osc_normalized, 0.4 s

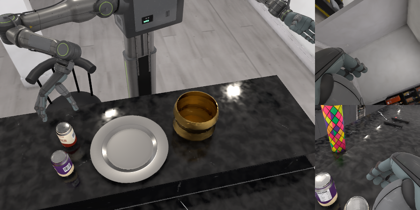R 502 -633 1281, 50 -1 -87, -6 -100 -2, 106, tips 18 -6 148, 25 118 149, 5 118 149, -15 118 145, -33 116 126. L 669 515 1396, 72 -69 8, -69 -71 14, 114, tips 18 13 147, 25 -124 148, 5 -124 149, -15 -125 145, -33 -123 122. Camera 1262 -595 2085, -57 31 -76, 47 88 0

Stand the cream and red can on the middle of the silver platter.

[-0.007, -0.022, -0.064, -0.012, 0.009, -0.022, -0.86, 0.000, 0.000, 0.000, 0.000, 0.000, 0.000, 0.000, 0.000, 0.000, 0.000, 0.000, 0.000, 0.000, 0.000, 0.000, -0.001, 0.003, 0.000, 0.000, 0.000, 0.000, -1.00, 0.000, 0.000, 0.000, 0.000, 0.000, 0.000, 0.000, 0.000, 0.000, 0.000, 0.000, 0.000, 0.000, 0.000, 0.000]
